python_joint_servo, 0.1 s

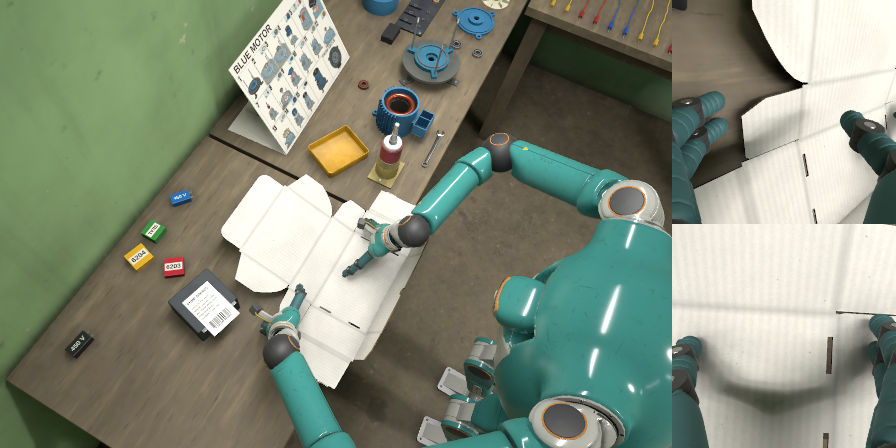R joints 68 38 -68 102 36 -80 163, 525 -70 819, 51 2 -86, 9 -100 3, 126, tips 0 -76 145, 12 74 146, -12 76 146. L joints 75 60 -76 80 113 -37 101, 602 170 863, 32 -57 -75, -24 -82 52, 92, tips 0 55 146, 12 -54 147, -12 -54 147. Torso joints 472. Base. Camera 356 508 2086, 18 -43 -89, -89 -46 5
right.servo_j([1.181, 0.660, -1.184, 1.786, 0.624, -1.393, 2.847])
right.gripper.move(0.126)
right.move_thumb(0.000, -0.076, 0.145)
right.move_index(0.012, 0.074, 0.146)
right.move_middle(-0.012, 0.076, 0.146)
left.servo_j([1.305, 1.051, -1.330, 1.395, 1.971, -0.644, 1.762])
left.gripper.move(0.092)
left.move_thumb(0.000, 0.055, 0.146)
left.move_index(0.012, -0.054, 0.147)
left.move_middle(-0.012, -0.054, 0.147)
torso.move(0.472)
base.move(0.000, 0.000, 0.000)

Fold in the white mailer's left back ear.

right.servo_j([1.174, 0.645, -1.202, 1.751, 0.618, -1.379, 2.840])
right.gripper.move(0.119)
right.move_thumb(0.000, -0.068, 0.148)
right.move_index(0.012, 0.074, 0.147)
right.move_middle(-0.012, 0.061, 0.151)
left.servo_j([1.313, 1.053, -1.334, 1.398, 1.960, -0.640, 1.770])
left.move_thumb(0.000, 0.054, 0.146)
left.move_index(0.012, -0.054, 0.146)
left.move_middle(-0.012, -0.053, 0.146)
torso.move(0.470)
